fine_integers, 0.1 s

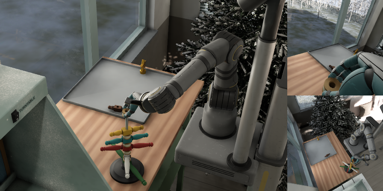R 320 301 286, 51 13 -85, 38 -92 9, 20, tips 12 24 104, 18 56 105, 3 58 105. Base. Camera -125 1257 1149, 30 -74 -60, -92 -39 2
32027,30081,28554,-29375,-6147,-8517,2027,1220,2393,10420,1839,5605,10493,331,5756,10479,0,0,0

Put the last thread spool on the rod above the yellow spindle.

31945,30109,27602,-29316,-6001,-7766,509,1520,4093,9820,1753,4505,10177,358,5128,10274,-1,0,0
